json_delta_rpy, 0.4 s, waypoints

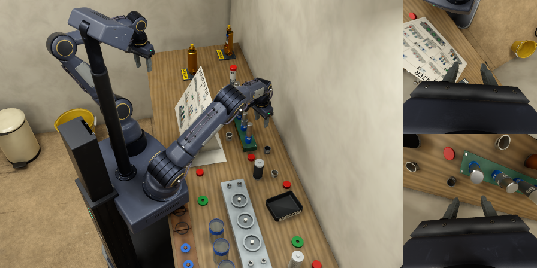R 629 -106 155, 13 0 -99, 3 100 0, 52. L 261 298 393, 0 0 -100, -36 93 0, 52. Base. Camera -315 -980 1416, 39 56 -73, 81 -58 -2

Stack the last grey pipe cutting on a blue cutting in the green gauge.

{"right": {"position": {"x": -6.2, "y": -69.2, "z": -95.3}, "rotation": {"roll": 0.2, "pitch": 7.0, "yaw": -8.7}}, "left": {"position": {"x": 0.0, "y": -0.2, "z": 0.0}}, "base": {"forward": 0.1, "left": 0.2, "turn_left": 0.0}}
